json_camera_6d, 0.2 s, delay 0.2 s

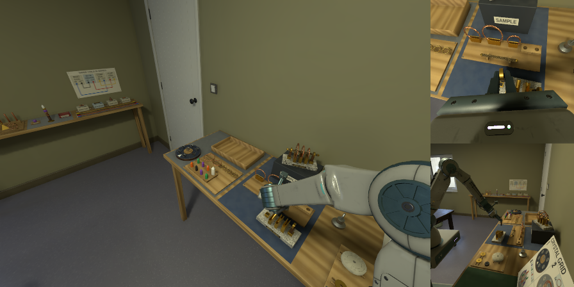R 257 237 707, 35 31 88, 86 28 -44, 11. Base. Camera 728, 0 -85 -53
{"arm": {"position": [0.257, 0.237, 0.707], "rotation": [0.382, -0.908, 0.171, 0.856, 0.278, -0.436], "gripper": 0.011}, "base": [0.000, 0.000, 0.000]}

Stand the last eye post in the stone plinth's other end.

{"arm": {"position": [0.245, 0.250, 0.719], "rotation": [0.529, -0.845, 0.071, 0.696, 0.385, -0.606], "gripper": 0.000}, "base": [0.000, 0.000, 0.000]}
